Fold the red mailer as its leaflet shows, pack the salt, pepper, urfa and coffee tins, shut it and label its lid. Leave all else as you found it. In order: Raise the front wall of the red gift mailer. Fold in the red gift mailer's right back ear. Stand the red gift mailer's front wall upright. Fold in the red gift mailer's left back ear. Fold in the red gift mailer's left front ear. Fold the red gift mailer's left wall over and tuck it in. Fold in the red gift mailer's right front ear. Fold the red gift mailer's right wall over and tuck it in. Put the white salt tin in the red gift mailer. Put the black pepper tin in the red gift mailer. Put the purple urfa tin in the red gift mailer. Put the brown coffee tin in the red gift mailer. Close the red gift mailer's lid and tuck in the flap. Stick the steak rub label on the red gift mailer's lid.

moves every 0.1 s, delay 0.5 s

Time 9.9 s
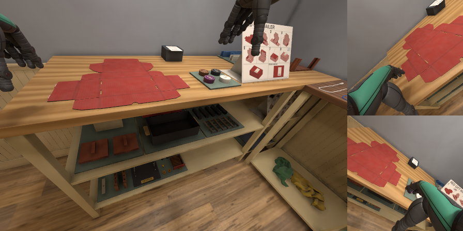C539 R541510338500600499468501595096t515488623i521606624m504606625r487607622l472604602e609490262 L423533317500600499531499405096t515512623i521394624m504394625r487393622l472396602e386524233 E481522

hold
R500498499 L500498499
R500493499e500493498 L500493499e502499501
R501487498e500486495 L501487499501500500500e504496502
R501482497501500500500e500478493 L501481498e505490500
R501480497e500474493 L501479497e506485498
R500475499e499469493 L500475499e507480498
R500472499e498467493 L500473500e508478499
R500471500e497468493 L500472500e508478499
R500474500e498470494 L500474500e507478498
R500478500e499472494 L500478500e506479496
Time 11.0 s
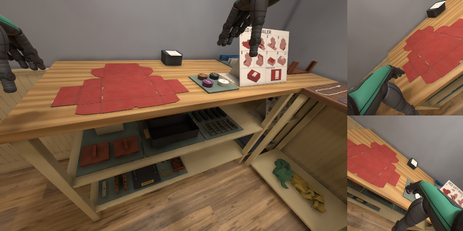C538 R540511340500600499468500595096t515488623i521606624m504606625r487607622l472604602e608490263 L422533318501600500532500405096t515512623i521394624m504394625r487393622l472396602e387527235 E481522

R500479500e499472494 L500478500e505479496
R500478500e499473495 L500478500e506479497
R500479500e499474495 L500479500e505479496
R500480500e499475496 L500480500e505480496
R500479500e499475496 L500479500e505480497
